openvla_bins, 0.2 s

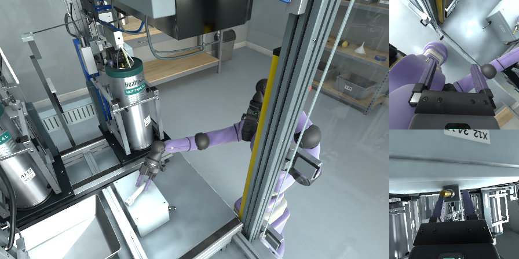R -226 244 1017, -38 92 -9, 86 32 -39, 34. L 215 11 912, -22 92 34, -93 -30 20, 68. Camera 1798, -1 -76 -65

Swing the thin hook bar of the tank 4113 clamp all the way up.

133 118 129 128 128 128 126 128 128 128 128 128 128 255
